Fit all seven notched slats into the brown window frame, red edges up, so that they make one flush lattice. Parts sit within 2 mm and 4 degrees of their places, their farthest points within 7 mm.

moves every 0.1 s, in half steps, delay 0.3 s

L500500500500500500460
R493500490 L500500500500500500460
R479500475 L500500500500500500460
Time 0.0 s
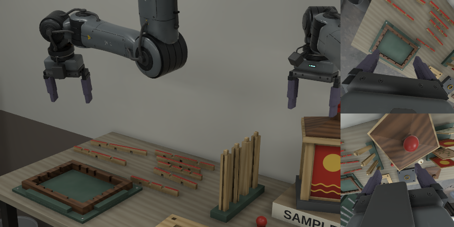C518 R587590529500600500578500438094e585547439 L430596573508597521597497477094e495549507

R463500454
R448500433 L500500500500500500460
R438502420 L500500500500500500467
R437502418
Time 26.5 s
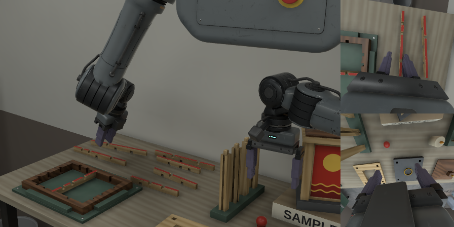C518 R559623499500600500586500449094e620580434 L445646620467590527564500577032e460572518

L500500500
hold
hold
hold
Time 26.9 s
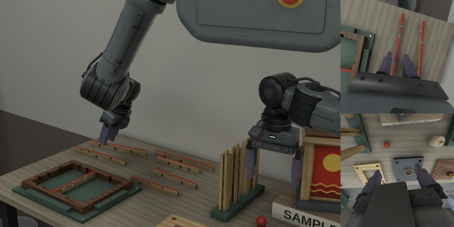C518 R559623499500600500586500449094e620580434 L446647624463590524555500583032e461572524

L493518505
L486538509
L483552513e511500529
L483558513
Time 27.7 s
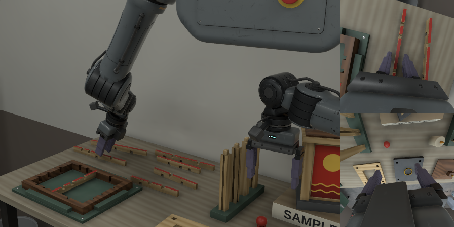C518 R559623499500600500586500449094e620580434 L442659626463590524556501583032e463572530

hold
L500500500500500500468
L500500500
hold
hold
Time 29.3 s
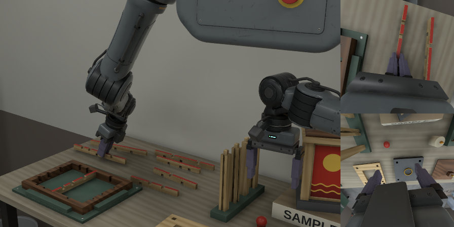C518 R559623499500600500586500449094e620580434 L442658626463590524556500583008e463572531

L481482411500502500500e490504404
L479498398
L477502398498502500500
L477500400
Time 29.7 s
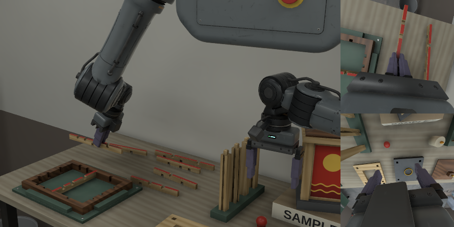C518 R559623499500600500586500449094e620580434 L440647616464590525557500582008e458572518

L479500400500502500500
L479502398e500472408
L479502400500502500500
L479502400
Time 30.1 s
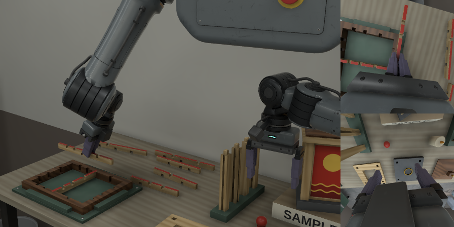C518 R559623499500600500586500449094e620580434 L435647593464590525558500581008e456570496

L478502402500502500500e503460421
L481512411
L486522428500502500500
L491526453
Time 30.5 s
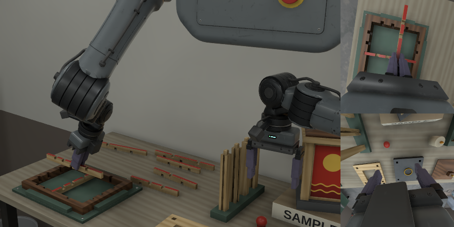C518 R559623499500600500586500449094e620580434 L430647571464590526559500581008e456562477

L494526476
L498516491
hold
hold
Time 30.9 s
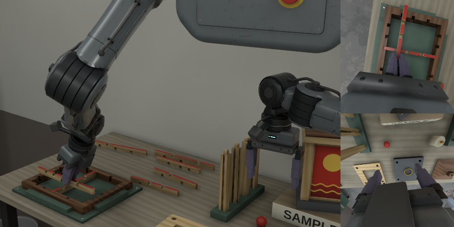C518 R559623499500600500586500449094e620580434 L427652557465590526560500580008e456555466

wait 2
L500504502
L498506502
L500506502
L500506500
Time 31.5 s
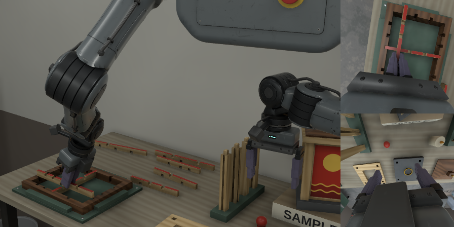C518 R559623499500600500586500449094e620580434 L427653556465590526560500580008e456555466

L502504500
L502500502
L504500503
L504500503
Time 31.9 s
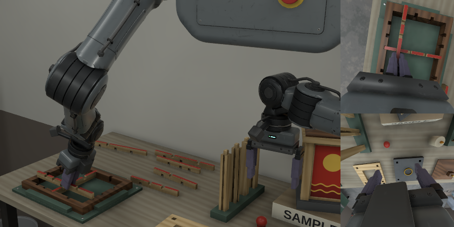C518 R559623499500600500586500449094e620580434 L427654556465590526560500580008e456556467

L502500500
L500502500
L498502498
L497502495
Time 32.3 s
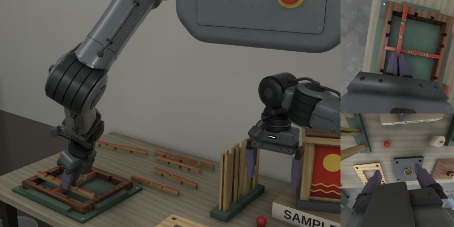C518 R559623499500600500586500449094e620580434 L427654557465590526560501580008e456556467

L498504498
L500506500e506506501
hold
hold
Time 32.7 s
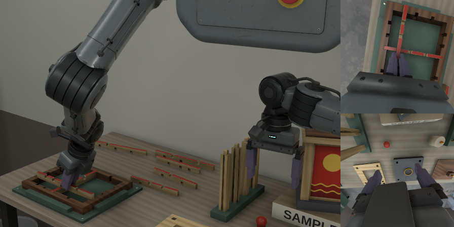C518 R559623499500600500586500449094e620580434 L427655556465590527560500580008e456556467

hold
L500506500
L500508500
L502508500
L504508499
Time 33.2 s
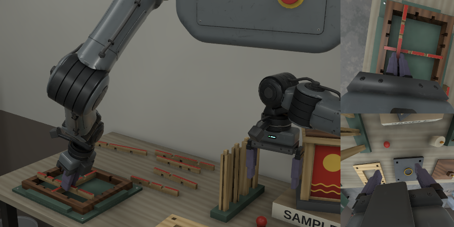C518 R559623499500600500586500449094e620580434 L427655556465590527560500580008e457557467

L502508500
L500506502
L500506500
L500506498
